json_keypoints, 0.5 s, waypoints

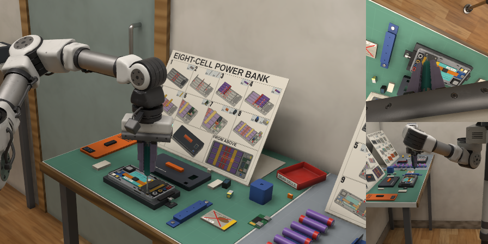R 597 -52 952, 0 0 -100, -79 61 0, 14. Base. Camera 132 -912 1466, 51 77 -38, 84 -53 3
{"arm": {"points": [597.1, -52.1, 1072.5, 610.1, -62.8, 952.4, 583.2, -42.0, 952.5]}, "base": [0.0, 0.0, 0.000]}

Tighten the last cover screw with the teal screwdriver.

{"arm": {"points": [596.8, -52.3, 1070.3, 599.7, -61.8, 950.3, 594.0, -42.7, 950.3]}, "base": [0.1, 0.0, 0.000]}
